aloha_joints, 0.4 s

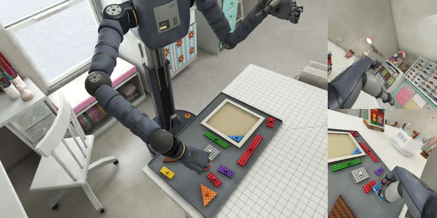R joints 72 40 -87 59 112 -47 -35, 657 -229 69, -11 11 -99, 73 68 0, 0, tips 15 35 124, 17 54 126, 7 43 69, -10 41 61, -22 39 56. L joints 17 21 18 127 74 -54 53, 510 222 433, 31 -95 5, -91 -31 -29, 96, tips 15 12 123, 21 -106 124, 4 -106 125, -13 -107 122, -28 -104 102. Torso joints 846. Camera 957 -444 794, -63 26 -74, 51 85 -14
[0.298, 0.366, 0.317, 2.209, 1.298, -0.937, 0.926, 1.00, 0.015, 0.012, 0.123, 0.021, -0.106, 0.124, 0.004, -0.106, 0.125, -0.013, -0.107, 0.122, -0.028, -0.104, 0.102, 1.253, 0.698, -1.511, 1.023, 1.952, -0.824, -0.619, 0.00, 0.015, 0.035, 0.124, 0.017, 0.054, 0.126, 0.007, 0.043, 0.069, -0.010, 0.041, 0.061, -0.022, 0.039, 0.056, 0.846]

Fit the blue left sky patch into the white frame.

[0.295, 0.366, 0.318, 2.209, 1.299, -0.936, 0.924, 1.00, 0.015, 0.012, 0.123, 0.021, -0.106, 0.124, 0.004, -0.106, 0.125, -0.013, -0.107, 0.122, -0.028, -0.104, 0.102, 1.404, 0.698, -1.801, 1.349, 1.498, -0.546, 0.293, 0.00, 0.017, 0.039, 0.124, 0.017, 0.051, 0.125, 0.007, 0.043, 0.069, -0.010, 0.041, 0.061, -0.021, 0.040, 0.055, 0.847]
